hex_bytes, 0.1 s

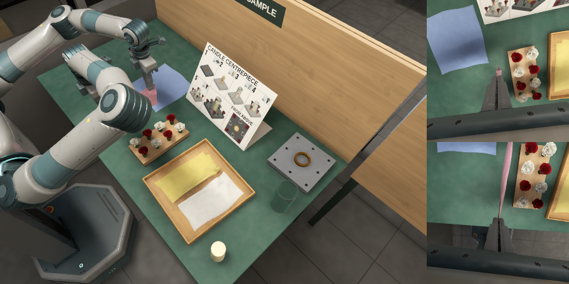R -418 853 694, 0 100 1, 62 1 -79, 2. L -256 853 822, 0 100 0, 62 0 -79, 2. Base. Camera 1078, 1 84 54, 100 -1 0

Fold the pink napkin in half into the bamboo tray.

80780D7FB800800800FFF800800800800800800FFF800800800
